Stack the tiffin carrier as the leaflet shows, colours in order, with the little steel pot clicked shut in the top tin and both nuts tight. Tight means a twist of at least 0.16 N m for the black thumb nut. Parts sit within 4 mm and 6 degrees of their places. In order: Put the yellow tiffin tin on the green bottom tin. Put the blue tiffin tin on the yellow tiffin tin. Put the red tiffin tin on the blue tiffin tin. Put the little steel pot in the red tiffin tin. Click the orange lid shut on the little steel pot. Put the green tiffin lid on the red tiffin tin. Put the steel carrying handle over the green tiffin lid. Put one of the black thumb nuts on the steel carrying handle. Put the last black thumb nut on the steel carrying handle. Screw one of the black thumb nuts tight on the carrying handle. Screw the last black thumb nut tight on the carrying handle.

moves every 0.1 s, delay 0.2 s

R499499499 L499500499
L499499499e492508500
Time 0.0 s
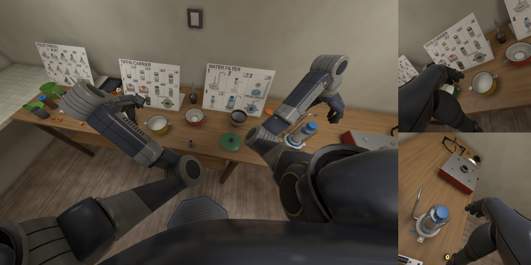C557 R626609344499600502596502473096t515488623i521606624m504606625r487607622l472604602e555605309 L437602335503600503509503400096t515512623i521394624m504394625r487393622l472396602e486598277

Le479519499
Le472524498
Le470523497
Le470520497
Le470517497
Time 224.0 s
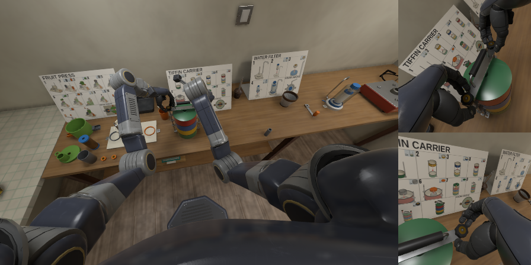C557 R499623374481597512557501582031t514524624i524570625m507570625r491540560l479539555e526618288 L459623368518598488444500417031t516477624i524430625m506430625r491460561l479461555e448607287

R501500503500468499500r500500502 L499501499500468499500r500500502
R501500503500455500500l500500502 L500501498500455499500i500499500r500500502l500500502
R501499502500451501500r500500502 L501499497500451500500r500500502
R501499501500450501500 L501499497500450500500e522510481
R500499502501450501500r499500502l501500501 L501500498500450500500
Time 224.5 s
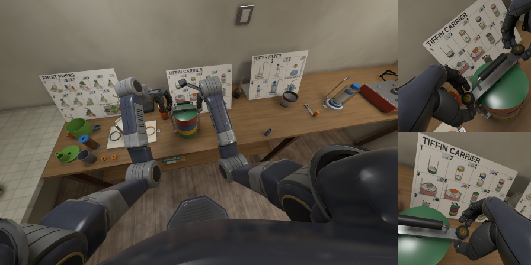C557 R499624374478598501509501600033t514523624i524571625m507571625r491540563l478539558e530619288 L459624368523597498492500400033t515477624i524429625m506429625r490460565l479461559e452613280

R499499502501450501500 L501500498499450500500
R499499501500449500500r500501501 L501499498499450501500
R499498500500461501500t501507500i500493500m500492500r500501501 L501498499500462501500t500491500i500507500m500508500
R500498499500482501500t501511500i500489500m500488500 L501499499500482501500t500488500i500511500m500512500
R499499498t500505500i500494500m500495500 Lt500495500i500508500m500507500
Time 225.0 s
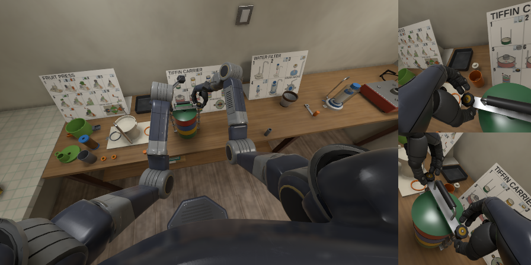C557 R499624375487598482421500562030t515524624i524569625m507569625r490540566l479539560e537610303 L459624368515597518578499438030t515476625i524430625m506431625r490460566l479461559e465614274

Rt500502499i500502499m499502499r500500499l500500499 Lt501497498i500497500m500498499r500500499
R499499498500512500500t501508497i499500499m499501498r500500497l500500497e494506492 L498500499500512500500t501491497i499497499m500500498r500500497l500500498
R500500498500532500500t502512497i499498499m500498498 L498500500500532500500t501487495i499501498m500503497l501500497
R500499497500545500500t502510497i499496499r500500497l501500497 L498500500500545500500t500489497r500500497
R500499497500550500500t502511497i499493498m500494498r500500497 L498499500500550500500t500489497i499506499m500507498r500500497l501499498
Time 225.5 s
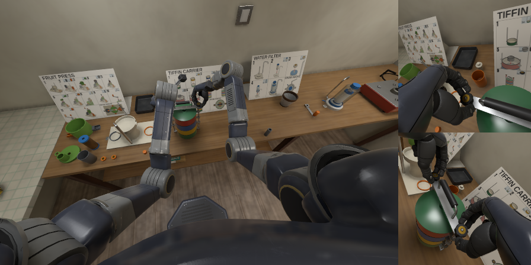C557 R499624375483597485434501576022t515529623i524566625m506565624r490540563l479539557e535613299 L459624368517597514565499424021t516470624i523433625m506434625r490460564l479461558e462615273

R499499498501551500500l501501498 L498498501501550500500r500500497l500500498
R499499498501550499500r500500497l500500498 L499499502501550499500t499489497r500500497l500500498
R499499498500550499500m500495499l500500498 L500499502500551499500i500505499r500500497l500500498
R498499498500550500500r500501497l500500498 L500499501500551499500
R498498498501539500500t501506499i500497500m500498500r500500499l500500499 L500499501501539499500t499494498i500502499m500503499r500500499
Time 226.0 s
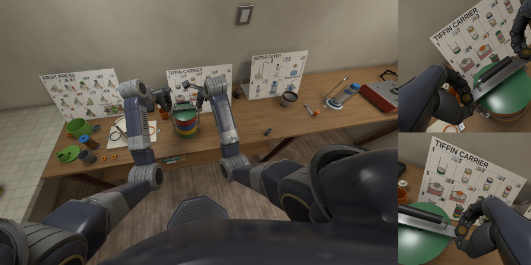C557 R499624375478598502514501599021t514529623i524565625m506564624r490540560l479540554e531620289 L459624368522597496486499401021t516470624i523435625m506435624r490460560l479460555e454614278

R499498499501519499500t501500500i500501500m500500499r500500502l500500501 L500498500501518499500t501500500i499500500m500501500r500500501l500500501
Rt501499500i500502500m500501499r500500502 Lt500501500i499498500m500498500
Rt501498500i500503500m500503500 Lt500502500i500497500m500497500r500500501
Rt501498500i500503500m500503500 Lt499503500i500496500m500496500
Ri500501500 L500499499500500500500i500498500
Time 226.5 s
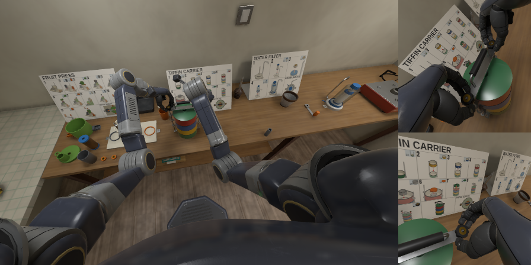C557 R499624374482598513556500583025t514527624i524567625m506566624r490540560l479540554e525618288 L459624368519597487444500417025t516473624i523433625m506433625r490460560l478460554e447607287

R500500500500489500500t500498500i500501500m500502500r500500501l501500501 L500500499500489500500t500502500m500498500r500500502l500500501
R501500500500468500500t500498500i500502500m500502500r500500502l500500502 L500500498500468500500t499502500i500499500m500498500l500500502
R502499500500454500500t501497501m500502501r500499503 L501500496500454500500t499502500r500500502e521521473
R503498500500451501500r500499503l500500502 L502499496500451500500i501499501r500500502l500500502e523517475
R502499501500450501500m500501501 L501499497500450501500r500500502
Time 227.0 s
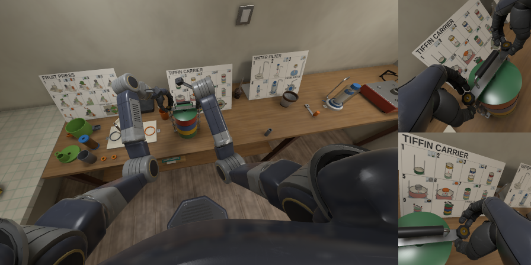C557 R499624374479598506527500596031t514524624i524570625m506570624r491540562l479540556e528619287 L459624368522597494473500404031t516476624i523430625m506429625r491460562l478460556e450611283

R500499502500450501500r500500502l500500502 L500500498499450501500t500501500r500500502l500500502
R499499502500450501500i500501501 L501500498500450500500r500500502
R498499501500450500500l500500502 L501499498500450500500r500500502l501501502
R499498500500462501500t500510500i500493500m500491500r499501501l501499502 L501498498500462501500t500493501i500510500m500507501
R500498499500482501500t500505500i500495500m500496500 L501498498500482501500t500489501i500511500m500511501
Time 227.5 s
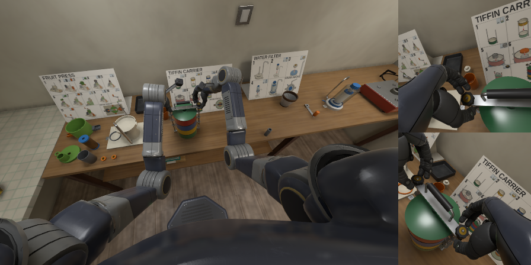C557 R499624375484598485437501578034t515522625i524571625m506571625r491539565l478540558e535615297 L459624368518597514563499422033t515477624i524429626m506429625r491460565l478460559e461616273

Rt500507499i500496499m500497499r500501500l500500499 Lt500490500i500507499m500510500
Rt501510497i499495499m500496498r500500497l500500497 Lt500498499m500501499
R499499498500511500500t501514496i499493498m500494498 L499500498500511500500t500493497i499505498m500503497l500500499
R500499498500532500500r500500497l501501497 L499500500500532500500t501488496i498508498m500505497r500500497l500500497
R501499497500546500500t502513496i499493498m499493498r500500497 L499500500500546500500t501487496i498508498m500507497l501500497
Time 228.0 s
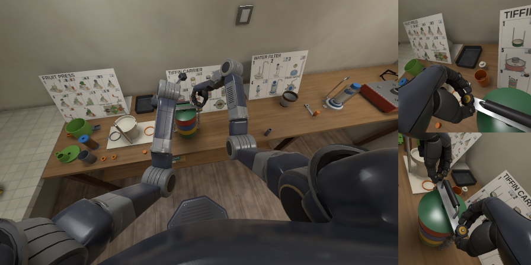C557 R499624375486597482423501564021t515530624i524565625m506565625r490540563l479539557e537611302 L459624368515597517577500436021t515472625i524437626m506435625r491460566l479461559e465614274

R500499497501550500500l501501498 L498499500500549500500t501486496r500500497
R500499497501550499500r500500497l500500498 L498499501500550500500t500486496i499508498m500507498r500500497l501499497
R500499497500549499500m500494498l500500498 L499499501501550500500
R499499497500550500500r500501497l500500498 L499499501501550499500r499500497l500500498
R499499497500550500500 L500499501500550499500r499500497l500500498
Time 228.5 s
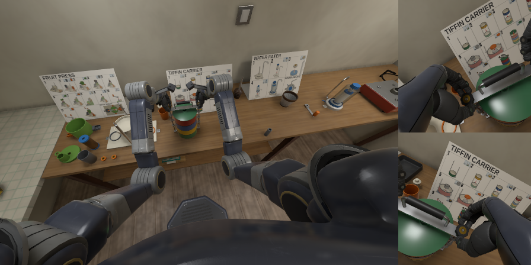C557 R499624375478598499496500600020t514530624i524565625m506565625r490540560l479540554e533619290 L459624368522598500504499400019t516471624i524438626m506436625r491460561l479460555e456615276

R499498498501538499500t502506499i499497499m500497499r500500499 L500499501500538499500t499493498i499504499m500503499r500500499l500500499
R500498499500518499500t501500500i500501500m500499500r500499501l500500501 L499499500500518499500t500499500i499500500m500501500r501500502l500500501
R501499499t500499500i500502500m500502500 L500499498t500501500i500498500m500498500r501500502
R501499499500501500500t500498500i500503500m500503500r500500501 Lt500502500i500497500m500497500r500500501
Rt500497500i500504500m500504500 Lt500504500i500497500m500496500
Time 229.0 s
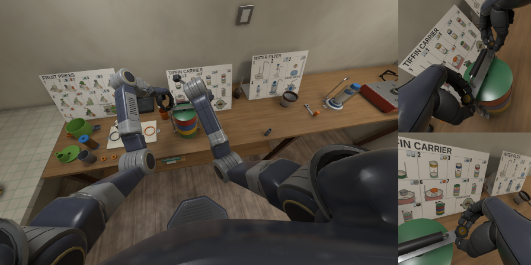C557 R499623374482597513556500583023t514528624i524566625m506565625r490540558l478540553e526618288 L460624368519597487444500417022t517473624i524437626m506435625r491460560l479460554e448606287

R500500499m500504500 L500499499500500500500t499506500i500492500m500494500r499500502l500500501
Rt501497500r500500501l500500501 Lt499503500i500494500m500496500l500500502
Ri500501500m500502500r500500503l500500502 Lr500500502l500500504
R501499499500497500500t501498500r500500504l500500503 L500499499500498500500t499500500r500500502l500501503
R501500500499480500500i500501500r500500504 L500499499500485501500r500500502l500500502
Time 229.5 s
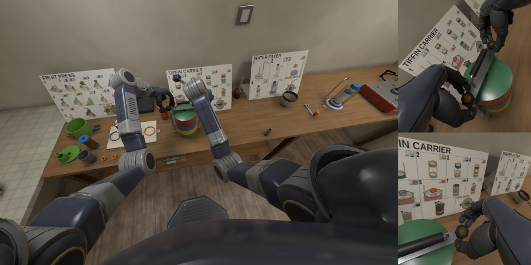C557 R499623374482597513556500583031t514524624i524570625m506570625r490540560l478540554e525618288 L459624368519597487444500417034t516478624i524429626m506429625r490460562l479460556e447606287

R501501501499461500500r500501503 L500500499500471501500r500500502l500500501
R501500501500453501500t500499500r500500502l500500502 L501500497501466500500e517516480
R501498501501452501500r500500502 L501499497501465500500r500499501
R501499501501452501500l501499502 L501499498500465500500
R500499502500452501500 L500500498500465500500
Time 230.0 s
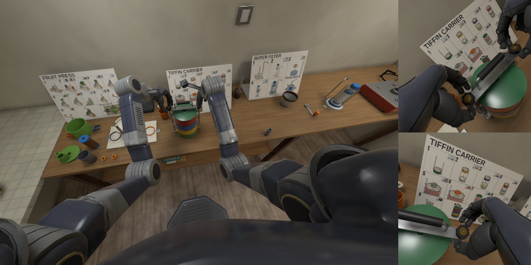C557 R499624375478598499502501600033t515523624i524571625m506571625r490540565l478540558e531619289 L459624369522597497484500401034t515478624i524428626m506429625r490460565l478461559e452612281

R499499502500453501500 L500500498500465500500r500500501
R499498501500456501500t500504500i500497500m501496500 L501500498500468500500t500496500i499506500m500504500
R499498499500473501500t500511500i500489500m501488500 L501499498500481500500t500488500i499514500m500512500
R500498499500491501500t500511500i500489500m500488500 Lt500488500m500512500
Rt500505500i500494500m500499500 L499499498500499500500t500501500i500508499m500506500
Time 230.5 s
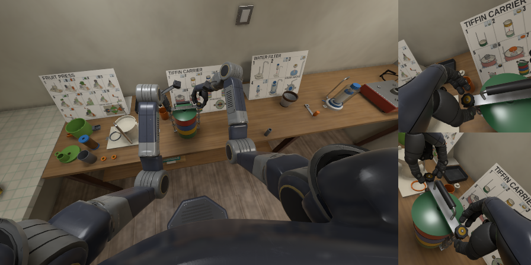C557 R499624375485597482425501566025t515527624i524567625m507566625r490540566l479539559e537611302 L459624368520597511546500411025t515474625i524435626m506433626r490460566l478461559e460616273

R499500498501500500500t501508497i499499499m499500498r500500499 L499500499t501492498i499506498m500503498
Rt503520492i498494496m499494495r500500497l500500498 Lt502479493i498511496m499508495r500500497l501500498
R500499499500500500500t504530487i497487494m499487493 Lt503466487i497515494m499513493
Rt504528489i498486495m500488495r500500497l501500497 Lt504465485i497517493m499514493r500500497l501500497
R499499499500502500500t504528489i498484495m500487495r500500497 L500499499500502500500t505466486i497518493m499515493r500500497
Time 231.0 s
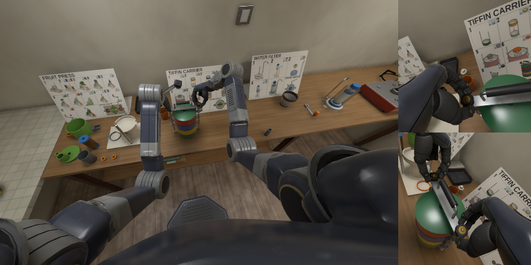C557 R499624375485597483424500564018t514531623i523565625m506563624r491540564l479539558e537611303 L459624368520597511547500412019t514472624i524439626m506437625r490460564l479461558e460616273

R499499498500513500500l501500498 L499499499500511500500l500500498
R500499498500525500500r500500497l500500498 L499499500500521500500i497519492r500500497l500500498
R500499498500531500500l500500498 L499499500500526500500r500500497l500499498
R500499498500531500500r499500497l500500498 L499499500500527500500
R500499498500531499500 L499499500500526500500t502467486i496518493m501514494r499499497l500499498
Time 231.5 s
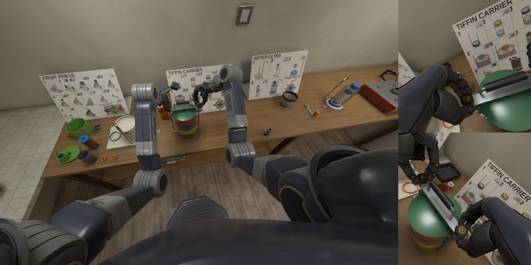C557 R499624375481597487443500582018t514531624i524564625m506562624r491540560l479539555e537614299 L459624368521598505526500403017t516471624i524439626m504438625r491460560l479461555e458616274

R500499498500531499500r500501498l500501498 L499499500500526500500
R500499498500531500500 L500499500501527500500
R500499498501531500500 L500499500500527500500t500467486m500513494r500499499l500499499
R500499498501531499500t509529488r499501499l500501499 L500499500500526500500
R500499499500529499500 L500499500500525500500
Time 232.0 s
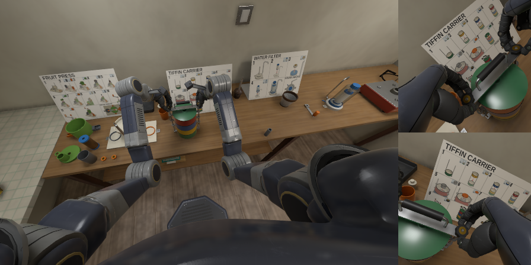C557 R499624375477597499499501600017t510531623i524563625m506563625r491540557l479540552e533619290 L459624369521598495475500403017t519471624i524439626m505439624r490459557l478459552e452613280

R501499499500519500500 L500499499500516500500t496467486m501512495r500499499l500500499
Rt514528489i498488496m499485493r500502499
Rt516528489 Lt493468487i497520492m501511496r500498499
Rt513522493i498491497m499488495r500501500 L501499497499500500500t495476491i498516494m500508496r500499500
Rt504508499i499497499m499496499r500499500 Lt498491498i499505499m500503499r500501500
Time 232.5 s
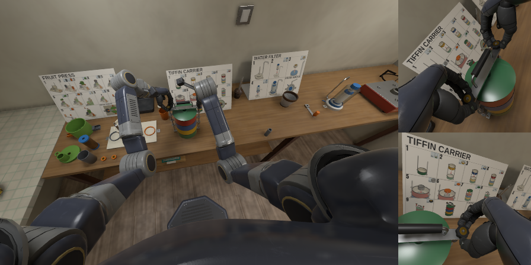C557 R499624374479597507532500595017t507531623i524562625m507564625r490542556l478541551e530619287 L459624369519598489448501414017t521471624i523438626m505440624r490457556l478458551e448608286

R501499500t499499500i499501500m500501500 Lt500501500i500499500m500499500
Rt500498500i500502500m500502500r500499500 Lt500502500i499498500m500498500
Rt500498500i500503500m500503500 Lt499503500i499497500m500496500
Rt501497500i500504500m500504500 Lt499503500i499496500m500496500
Rt505493500i500507500m500505500r500498503l500500503 Lt496506500i500491499m501491501r500502503l501502502
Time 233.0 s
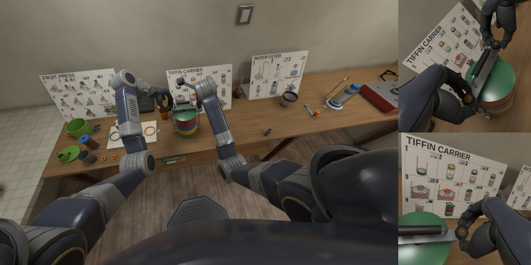C557 R499624375479597507532500595021t506528623i524564625m507565625r490541556l478541551e530619288 L459624369519597489448500414022t522473625i523435626m505438624r490458556l478458551e448607286

Rt507494501r500499506l500499503 Lt495504500i501494499r500501506l501502505
Rt506497501m499502500r500499505l501498506 Li501497499r500501505l500501504
Rt504499501i500501501 Lt497500500l500501506
Rr500501504l500500503 Li500501500r500499504
R500499499500497500500t502500500l500500502 L500499498500498500500
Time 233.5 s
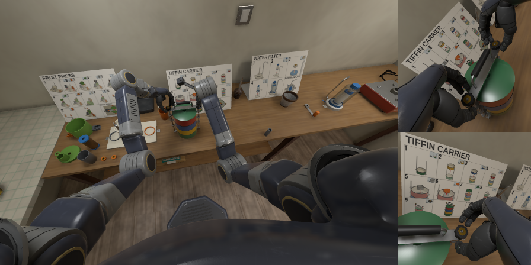C557 R499624375479597507533500595034t513522624i524571625m506571625r490540562l479540556e529619288 L459624369519597488448500414035t517479625i524428625m506429625r490460561l478460555e448607286

R500499499500484500500r500500502l500500502 L500499498500484500500r500500502
R499499500500469500500r500500502 L499499497501469500500r500500502
R500499501500463500500 L499498497501463500500r500501501e517517478
R501499501500462501500 L501499497500462500500l501500501
R500499501500462501500e506491517 L501500498500461500500
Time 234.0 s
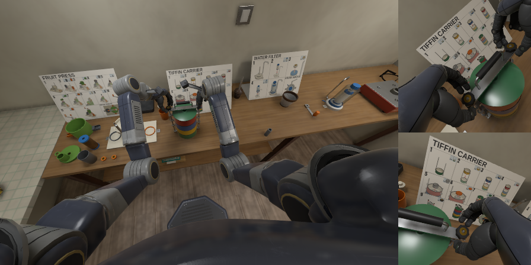C557 R498624375478598500501501600034t515522624i524571626m506571625r490540566l479539559e532619288 L459624368522597495478500402035t516478625i524429625m506428625r490459565l478461559e451612281

R500499501501464501500t500504500i500494500m500496500 L500500498500464500500t499495500i500504500m500504500
R500499500501478500500t500511500i500487500m500488500 L500499498500479500500t499487500i500512500m500512500
R500499499500493500500t500511500i499488500m500488500 L500499499500493500500t500487500i500512500m500512500
Rt500499500m500494500 Lt500498499i500501499m500500499
R499499498500500500500t501507498i499494498m500497498 Lt502486495i499502498m500502497r500499498l500499498
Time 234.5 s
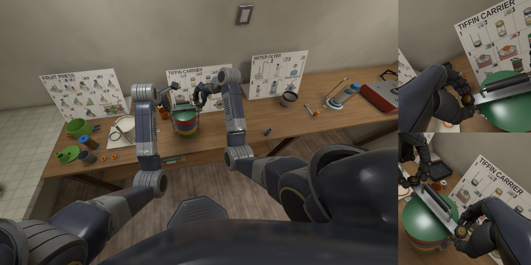C557 R498624375481597488447500585022t515527625i525563627m506563626r490540566l479539559e535615296 L459624368521597508534500406021t515473626i524437626m506436626r490460566l479461560e458616274

Rt502520494i498489496m500492496r500500497l500500498 Lt503474490i498508496m500508495r500500497l500500497
Rt503533488i497485494m500488494 Lt502477492l501500497
R500499499t503535486i497483493m499487493r500500497l501500497 Li498511497m500511496r500500497l501500497
R500499499500501500500t503535486i497482493m499485493r500500497 L500499499500501500500t502480493r500500497
R500499499500508500500r500500497l501501498 L499499499500508500500l500500498
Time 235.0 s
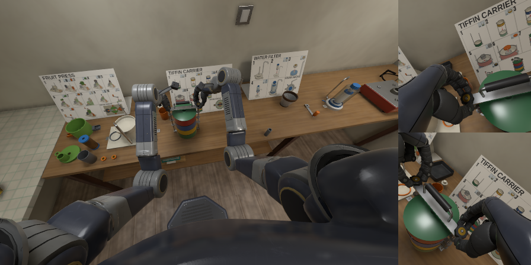C557 R498624375481597488447500585019t516527624i524561626m506561625r490540563l479539557e535616296 L459624368521597507534500406019t515469624i524436625m506435625r491460562l479461556e458616274

R500499499500515500500r500500497l500500498 L499499500501515500500t502479493r499500497l500500498
R500499499500518500500r500500497l500500498 L499499500501518500500
R500499499501519500500 L500499500500519500500r500499497l500499498
R501499499501519500500t507533487r500501497l500501498 L500499500500519500500t499475491i499512496m499510496l500499498
R501499499500519500500 L500499499500519500500t497472489i498514495m499511496
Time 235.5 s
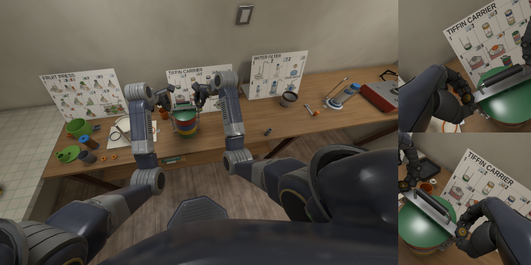C557 R498624375478597493471500596018t511528624i525559626m507562626r490540559l479540554e534618292 L459624369522597502508500400019t519470624i523436625m506437624r490460558l479460553e455615276

R501499499500519500500t511533487i496485494m499483492l500501498 L500499499500519500500t496470487i498516494m500511495r499499499l500499499
R500499498500517500500r499501499 L500499499500517500500t494471487
R501499499500511500500t515533487m498482491l500501499 L500499499500511500500t493471487r500499499l500499499
Lt491471487m500510496r500498499
Rt518533487r500502499
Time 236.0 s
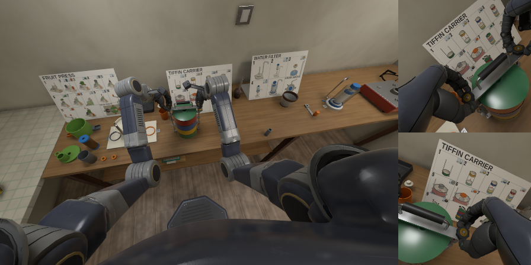C557 R498624375477597500500500600017t506529623i524558625m507563626r490542557l478541552e532619289 L459624369522598496479501402017t522469624i523435625m506438624r490459557l478459551e452613280

Rt514525492i498489496m501487494r500501499 Lt493479492i499513496m500508497
Rt505509499i499496499m501496499r500499500 Lt497493498i500504499m500503499r500501500
Rt499499500i500501500m501501500 Lt500501500i500499500m500499500
Rt499498500i499502500m500502500 Lt500502500i499498500m500498500
Rt500497500i499503500m500503500 Lt499503500i499497500m500496500
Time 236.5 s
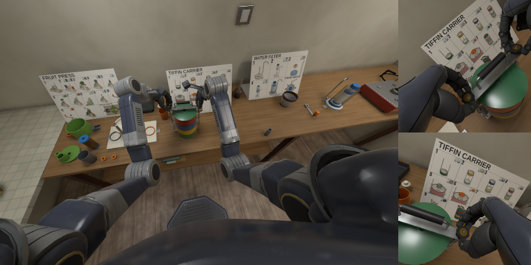C557 R498624375477597500501500600018t506528624i525559626m505563626r490542556l478542551e532619289 L459624369522597496477501403018t523469624i524435625m505438624r490458556l478459551e451612280

Rt501497500i499504500m499504500 Lt499503500i500496500m500496500
Rt505493500i500512499m500507500r500499502l501498503 Lt496507500i500496500m501493501r500501502l501502502
Rt507496500i500510499r500499506l500499503 Lt495505500m501496501r500501506l500502505
Rt506499501i500506500r500499505l500498505 Lt494504500i500499500r500501505l500501504
Rt504501500 Lt496501500m500499500l500501506
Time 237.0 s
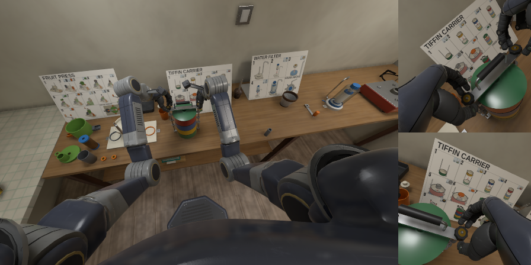C557 R499624375477597500502500600033t509521624i524569625m505570626r490541558l479541553e532619289 L459624369522597495477500403031t521476624i523429625m506430624r490459557l479460552e451612280

Rt502501500m501500499r500500502l500500502 Lr500500502
Rt502501500i500499500r500500502l501500502 Lt499500500r500500502
Rr500500502 Lr500500502
R500495498r500500502l500500502 L500495498m500500501r500500502
R500487498r500500502l500500502 L500487498r500500502l501500501
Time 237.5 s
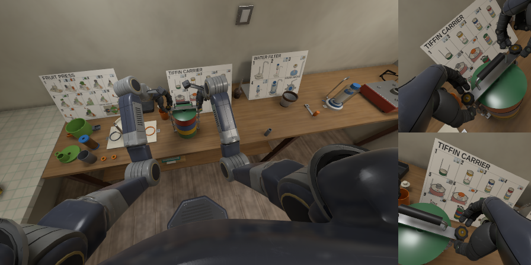C557 R499624375477597500502500600035t515522624i524572626m506571625r490540563l479539557e532619289 L459624369522597495477500403034t516478624i523429625m506429625r490459563l478461559e451612280

R500476499 L500478499r500500502
R502466499501500499500 L499469500
R512466497502499498500t500491501i500509500m500509501 L491468504501499501500t499508500i500491500m500491500
R527474494504498496500t500483501i500517500m500517501 L479475511502497502500t499517500i500483500m500483500
R539482491506497494500t500476500i500524500m500523500 L468486515504495504500t500524500i500477500m500477500
